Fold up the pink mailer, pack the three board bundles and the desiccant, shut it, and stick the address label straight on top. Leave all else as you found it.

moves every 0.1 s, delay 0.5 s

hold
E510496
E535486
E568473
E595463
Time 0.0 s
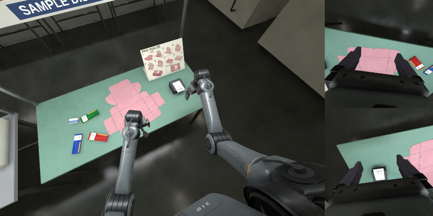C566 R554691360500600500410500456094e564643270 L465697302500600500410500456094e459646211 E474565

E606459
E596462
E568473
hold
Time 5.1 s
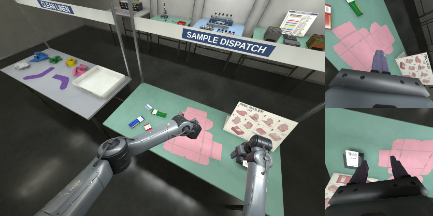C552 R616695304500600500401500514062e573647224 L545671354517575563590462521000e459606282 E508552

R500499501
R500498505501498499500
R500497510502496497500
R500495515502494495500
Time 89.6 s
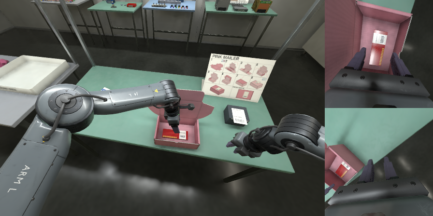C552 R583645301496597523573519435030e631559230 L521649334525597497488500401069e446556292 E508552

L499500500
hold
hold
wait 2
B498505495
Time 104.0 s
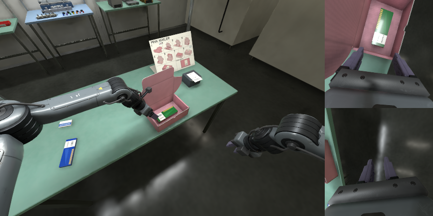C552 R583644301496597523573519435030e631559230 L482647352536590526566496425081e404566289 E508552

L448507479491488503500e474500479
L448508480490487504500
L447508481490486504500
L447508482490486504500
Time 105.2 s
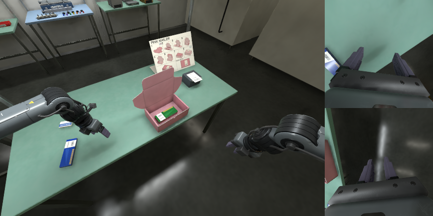C552 R583645301496597523573519435030e631559230 L414654323513599502596488474081e368567263 E508552

L449508481490486505500
L456514484491488504500
L465521488493490503500
L479517493
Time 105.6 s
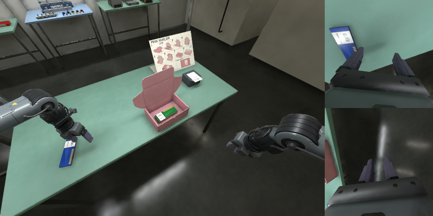C552 R583644301496597523573519435030e631559230 L390657315508599489600492497081e365565257 E508552

L493507498499498501500
hold
hold
hold
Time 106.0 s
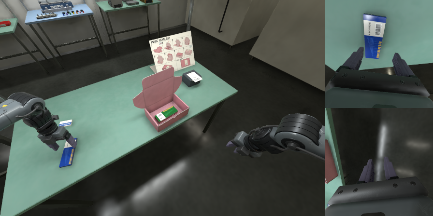C552 R583644301496597523573519435030e631559230 L370662308506597476598498518081e364567256 E508552

hold
L500510500
L501521499
L501525498500501500500
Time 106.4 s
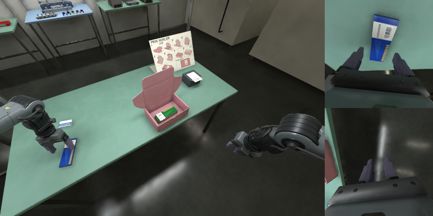C552 R583644301496597523573519435030e631559230 L366665307506597474598500522081e365569258 E508552

L501523500
L500514501
hold
hold
L500500499500500500472
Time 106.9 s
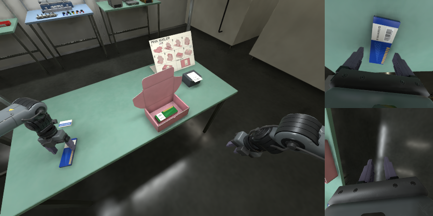C552 R583644301496597523573519435030e631559230 L366670307506597475598500521081e365571259 E508552

hold
L500500500
hold
hold
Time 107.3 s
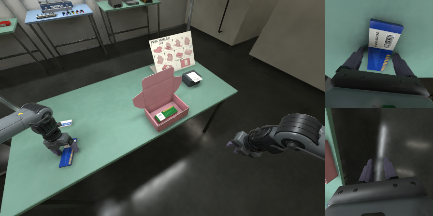C552 R583644301496597523573519435030e631559230 L366676307505597475598500521081e366573260 E508552

hold
hold
hold
L500497500
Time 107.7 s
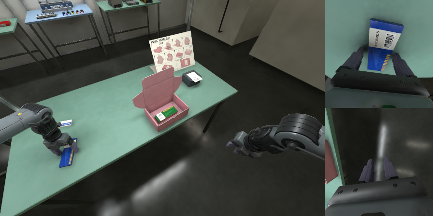C552 R583644301496597523573519435030e631559230 L366676307505597475598500521081e366573260 E508552

L500481500500500500494e497489496
L500464500
L499455501
L499455501e497474493
L501456500e502465498
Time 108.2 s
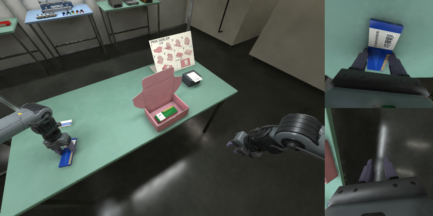C552 R583644301496597523573519435030e631559230 L366676307505597475598500521057e366573260 E508552

L501459501e505463499
L499475500e504477500
L499491500
hold
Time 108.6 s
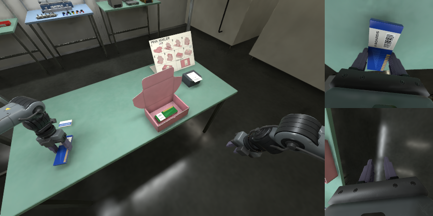C552 R583645301496597523573519435030e631559230 L366663307505597475598500521057e364568257 E508552

hold
hold
hold
B499501496
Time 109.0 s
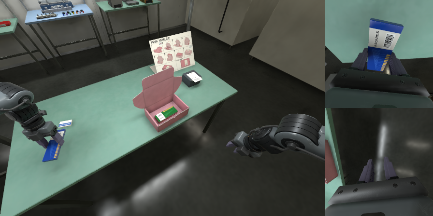C552 R583644301496597523573519435030e631559230 L366647307505597475598500521057e365555256 E508552

B497503484
B494506467
B491510452
B489512441
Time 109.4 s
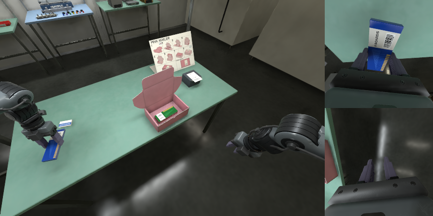C552 R583645301496597523573519435030e631559230 L366647307505597475598500521057e365555256 E508552

B487513435
B487513434
B489513439
B491511448
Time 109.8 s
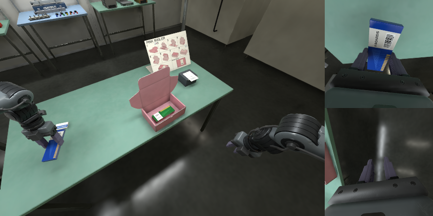C552 R583645301496597523573519435030e631559230 L366647307505597475598500521057e365555256 E508552

B493508462
B496504479
hold
hold
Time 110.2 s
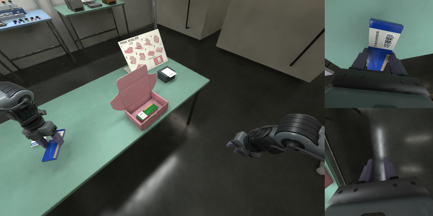C552 R583644301496597523573519435030e631559230 L366648307505597474598500521057e365555256 E508552

hold
hold
hold
L519499507500485500500
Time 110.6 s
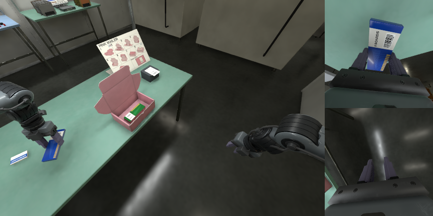C552 R583645301496597523573519435030e631559230 L366648306505597474598500521057e365555256 E508552

L537499515500469500500
L545499518500464500500
L544500518500463500500
L543499518500463500500
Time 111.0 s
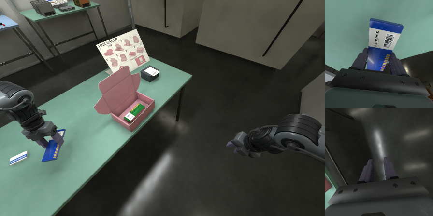C552 R583645301496597523573519435030e631559230 L366648307505597475598500521057e365555256 E508552

L543499518500463499500
L543499518501463499500e499502499
L542500518500463500500
L542499520500464500500
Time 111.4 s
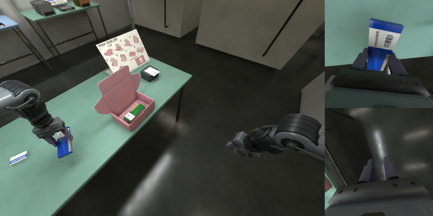C552 R583644301496597523573519435030e631559230 L379647312514597478584500554057e366556257 E508552

L541499521500465500500
L539499524501466499500
L538500526501468499500
L536500529500471500500
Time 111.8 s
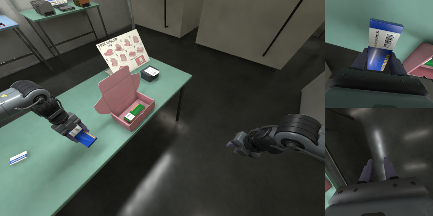C552 R583645301496597523573519435030e631559231 L398648319523597489542500591057e366558258 E508552

L534500533500474500500
L532500537500476500500e529499528
L530501539500478500500e534498529
L529501541500480500500e538501529
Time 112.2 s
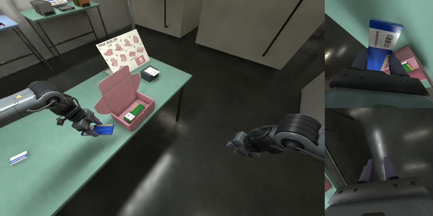C552 R583645301496597523573519435030e631559231 L416648328526597503490500600057e368560262 E508552

L528501543500482500500e541505528
L528500545501483500500e547504527
L527503544501484500500
L522510537501486500500
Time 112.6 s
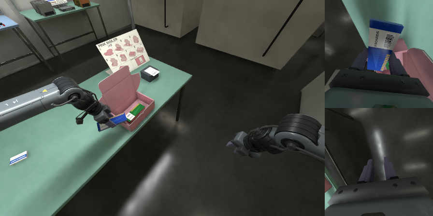C552 R583645301496597523573519435030e631559231 L432648342523597512451500587057e379561273 E508552

L517520528500489500500
L508534516500494500500
L502543506
L498535500
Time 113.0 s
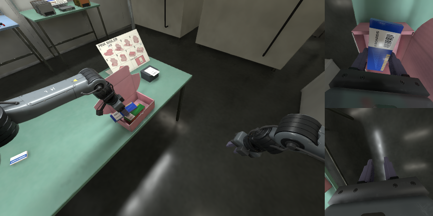C552 R583645301496597523573519435030e631559231 L445649361518597518429500570057e398562285 E508552

L497520499
L498507501
L499502501
hold
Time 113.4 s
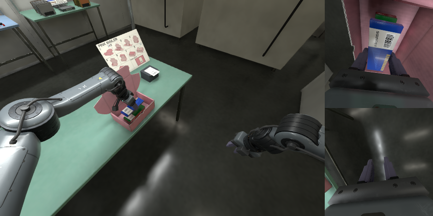C552 R583644301496597523573518435030e631559230 L453658374516597521418501557057e416570292 E508552

hold
L500500500500499500512
hold
hold
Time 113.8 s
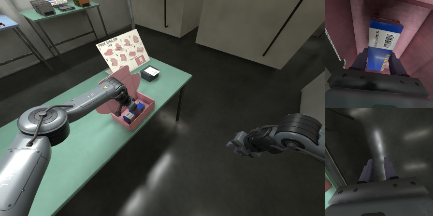C552 R583644301496597523573519435030e631559230 L452668374515597521418500557057e418576293 E508552

hold
hold
hold
L499496499
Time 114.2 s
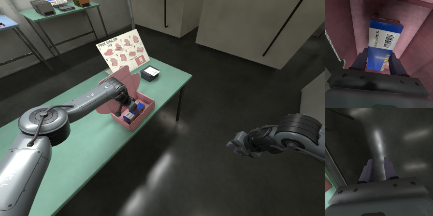C552 R583644301496597523573519435030e631559230 L452668374515597521418500557057e418576293 E508552

L499477499
L499458499e489472499
L495454494500501501500
L490463485
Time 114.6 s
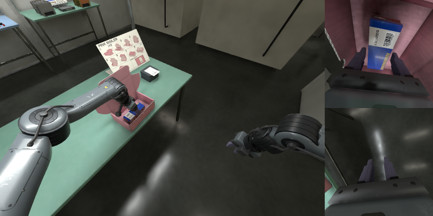C552 R583644301496597523573519435030e631559230 L452668374515597521418500557069e418576292 E508552

L481480471499501501500
L474491461498501501500
L471497456498501502500
L471497455498502502500e454493473
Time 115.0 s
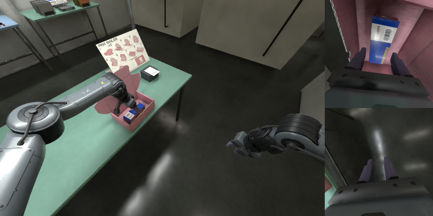C552 R583645301496597523573519435030e631559231 L452659374515596522418500557069e415570292 E508552

L469499456498502502500e460494473
L466500459498502502500
L464501462497502502500
L461502466497502503500
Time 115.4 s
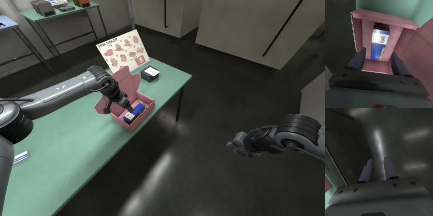C552 R583645301496597523573519435030e631559230 L444648362514597520419499558069e399563286 E508552

L459503471497503503500
L456503474497503503500
L452504478496503504500
L450505481496503504500e484500477
